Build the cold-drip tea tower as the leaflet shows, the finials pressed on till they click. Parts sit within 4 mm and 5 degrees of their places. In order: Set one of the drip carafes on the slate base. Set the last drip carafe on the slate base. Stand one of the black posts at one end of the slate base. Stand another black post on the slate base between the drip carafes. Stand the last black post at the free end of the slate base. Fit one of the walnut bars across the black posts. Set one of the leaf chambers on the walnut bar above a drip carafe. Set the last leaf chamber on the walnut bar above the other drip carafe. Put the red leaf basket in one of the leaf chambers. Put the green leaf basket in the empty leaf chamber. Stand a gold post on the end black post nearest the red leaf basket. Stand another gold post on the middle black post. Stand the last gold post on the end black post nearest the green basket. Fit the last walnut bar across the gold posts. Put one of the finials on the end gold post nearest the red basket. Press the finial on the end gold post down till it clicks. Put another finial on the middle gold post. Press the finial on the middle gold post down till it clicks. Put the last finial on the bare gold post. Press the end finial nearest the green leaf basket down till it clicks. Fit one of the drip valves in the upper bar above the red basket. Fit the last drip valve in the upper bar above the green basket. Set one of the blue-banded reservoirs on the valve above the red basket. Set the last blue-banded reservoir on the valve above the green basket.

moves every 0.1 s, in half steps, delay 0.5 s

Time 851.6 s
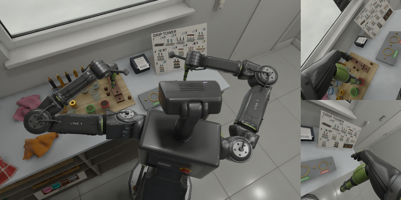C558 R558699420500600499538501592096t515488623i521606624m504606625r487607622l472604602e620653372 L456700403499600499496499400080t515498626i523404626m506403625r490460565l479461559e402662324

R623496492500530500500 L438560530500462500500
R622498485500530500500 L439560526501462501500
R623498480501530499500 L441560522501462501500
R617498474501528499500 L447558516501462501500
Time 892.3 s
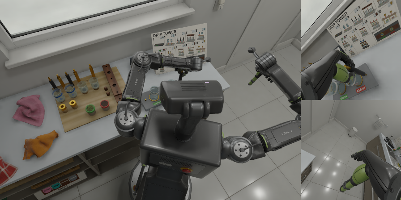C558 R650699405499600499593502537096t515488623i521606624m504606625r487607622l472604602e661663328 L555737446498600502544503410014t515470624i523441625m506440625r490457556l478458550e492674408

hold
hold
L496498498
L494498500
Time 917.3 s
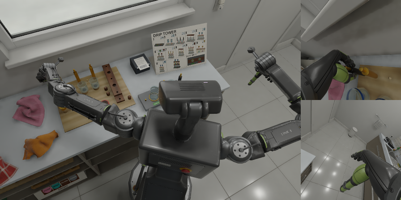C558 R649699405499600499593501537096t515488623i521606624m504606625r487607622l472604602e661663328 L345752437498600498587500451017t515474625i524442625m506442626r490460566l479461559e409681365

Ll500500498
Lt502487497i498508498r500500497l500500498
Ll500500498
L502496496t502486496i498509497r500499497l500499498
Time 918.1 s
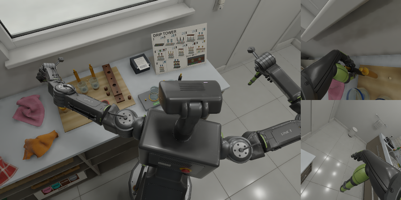C558 R649699405499600499593501537096t515488623i521606624m504606625r487607622l472604602e661663328 L345752437498600498587500451014t515471624i524443626m506441625r490460560l479460554e409681365

Lr499499499
L503488497i498509496r500498499
L503474497t502484495i498510496
L506450495
L513422493
L520398492
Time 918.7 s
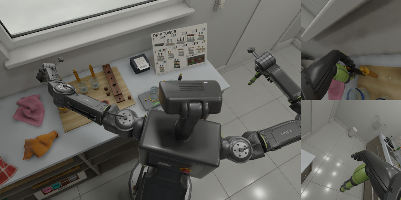C558 R649699405499600499593501537096t515488623i521606624m504606625r487607622l472604602e661663328 L345752437498600498587500451014t515471624i524443626m506441625r490459557l478459552e408681364

L524380491500502500500
L534378490500504500500
L546388488499506499500
L563414483499508499500
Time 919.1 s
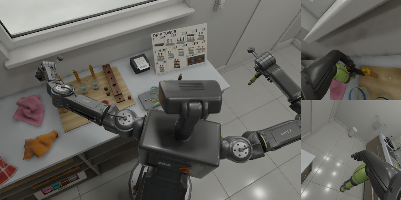C558 R649699405499600499593501537096t515488623i521606624m504606625r487607622l472604602e661663328 L346747437498600498587500451014t515471624i524444625m506441625r490457556l478458551e407679362

L583446478500510500500
L603478473500510500500e492528453
L620504471499512499500e495534456
L629518471499514499500e496526460
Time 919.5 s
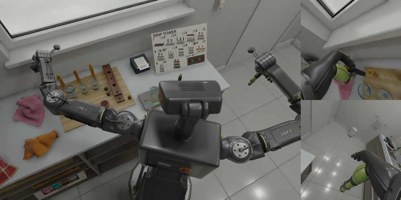C558 R649699405499600499593501537096t515488623i521606624m504606625r487607622l472604602e661663328 L351723435498600499587501450014t515471624i525444625m506441625r490457556l478458551e404678353

L631522474499516499500e497514465
L634526474497516497500e499512479
L634526477497516497500
L634526477499516499500
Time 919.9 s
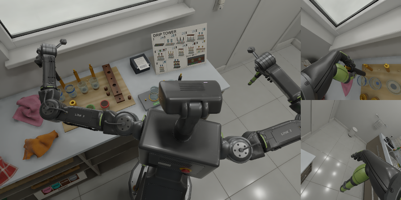C558 R649699405499600499593502537096t515488623i521606624m504606625r487607622l472604602e661663328 L367711431497600500584502445014t515471624i525444625m506441625r490457556l478458551e402682344

L633528479499516499500
L634528480497516497500
L634528480497516497500t503484495i497511496
L634528483499516499500
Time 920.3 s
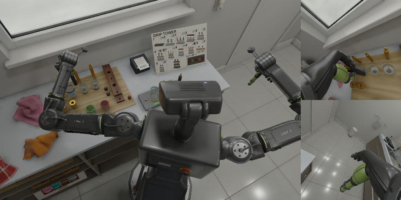C558 R649699405499600499593501537096t515488623i521606624m504606625r487607622l472604602e661663328 L394716426497600500578503437014t515471624i525444625m506441625r490457556l478458551e401687336

L634528486499516499500
L634528488499516499500
L631526491499516499500e535462606
L631526491499516499500e553456620
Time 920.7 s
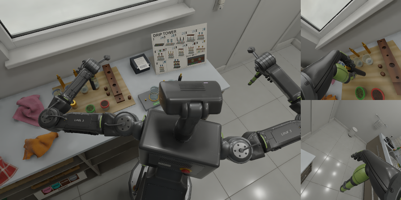C558 R649699405499600499593501537096t515488623i521606624m504606625r487607622l472604602e661663328 L422721421497600501570503429014t515471624i525444625m506441625r490457556l478458551e401685337

L629524495499516499500e568456625
L626524495499516499500e586466622
L623524498499516499500e600478615
L609522500500514500500
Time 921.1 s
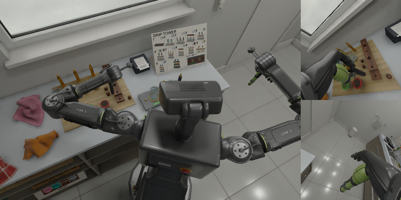C558 R649699405499600499593501537096t515488623i521606624m504606625r487607622l472604602e661663328 L450727418497600501561503421014t515471624i524444626m506441625r490457556l478458551e404679353

L589518499500510500500
L561510498500508497500
L526504498
hold
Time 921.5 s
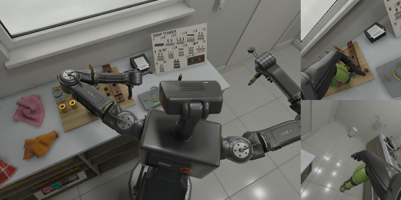C558 R650699405499600499593501537096t515488623i521606624m504606625r487607622l472604602e661662328 L481734417497600501550503413014t515471624i524444626m506441625r490457556l478458551e424669386

L496498498
hold
hold
hold
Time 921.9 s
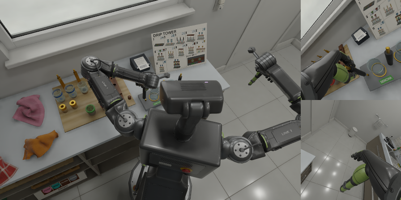C558 R650699405499600499593502537096t515488623i521606624m504606625r487607622l472604602e661663328 L498737418497600501544503410014t515471624i524444626m506441625r490457556l478458551e436669395

L496498501
hold
Lt502484496i497512495
L499498499
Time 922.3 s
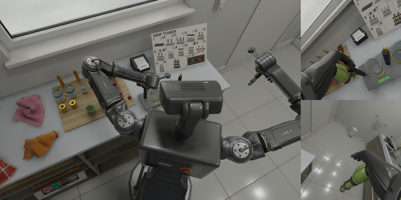C558 R650699405499600499593502537096t515488623i521606624m504606625r487607622l472604602e661663328 L498738418498600502544502410014t515471624i524444626m506441625r490457556l478458551e436669396

hold
L499500499
L500508497
L499516496500500497500
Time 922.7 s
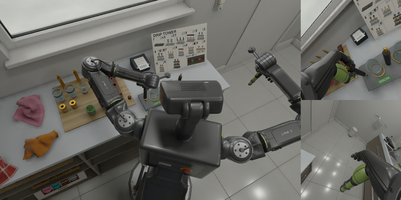C558 R650699405499600499593502537096t515488623i521606624m504606625r487607622l472604602e661663328 L498738418498600501544502410014t515471624i524444626m506441625r490457556l478458551e436669395

L499518496502500496500
L500514497
L500508497500500497500
hold
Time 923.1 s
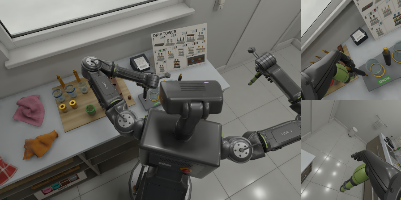C558 R650699405499600499593502537096t515488623i521606624m504606625r487607622l472604602e661663328 L498738418498600502544502410014t515471625i524444625m506442625r490457556l478458551e436669395

hold
hold
Lm501505498
hold
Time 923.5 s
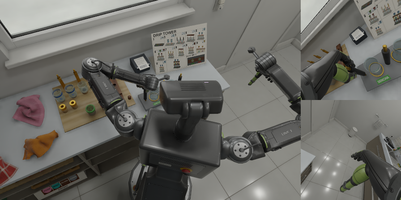C558 R650699405499600499593502537096t515488623i521606624m504606625r487607622l472604602e661663328 L498741418500600502544502410014t515471625i524444625m506442625r490457556l478458551e436672396

hold
L499500496
L499504496
L500506497
L500506497
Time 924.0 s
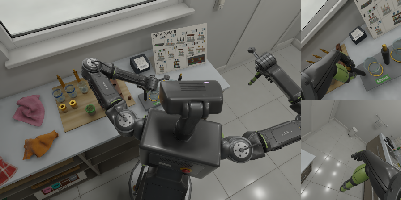C558 R650699405499600499593502537096t515488623i521606624m504606625r487607622l472604602e661663328 L498742418500600502544501410014t515471625i524444625m506441625r490457556l478458551e435672395

L499506499
L499506499e508498503
L499508499
L499508499
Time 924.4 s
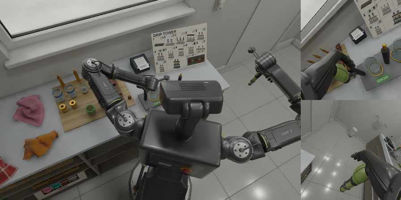C558 R650699405499600499593502537096t515488623i521606624m504606625r487607622l472604602e661663328 L498743417500600502544501410014t515471625i524444625m507441625r490457556l478458551e436673396

L499510499
L499508499
L499504499
hold
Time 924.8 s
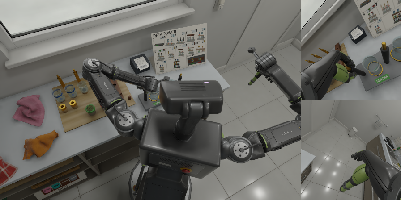C558 R650699405499600499593502537096t515488623i521606624m504606625r487607622l472604602e661663328 L498744417500600502544501410014t515471625i524444625m507441625r490457556l478458551e436673396

hold
Lt502487497i498510497m499503499
L497500497t501495499i499504499m500501500
L497498497t500501500i500499500m500499500
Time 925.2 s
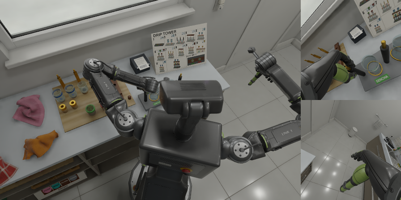C558 R650699405499600499593502537096t515488623i521606624m504606625r487607622l472604602e661662328 L498746418501600502544501410014t515471625i524444625m507441625r490457556l478458551e437674396

L497496497t500503500i500497500m501497500
L497488497t500505500i500495500m500495500
L499474499t500514499i500481499m500483499r500501502l501502502
L496452501500496500500t500524499i500470499m500474500r500502506l501502506
L488438505500492500500t500531499i500464499m500470501r500501504
L478438512500484500500t500521500i500474500m499475500r500501503l500501503
L467448520499478501500r500502504l500500502e489472485
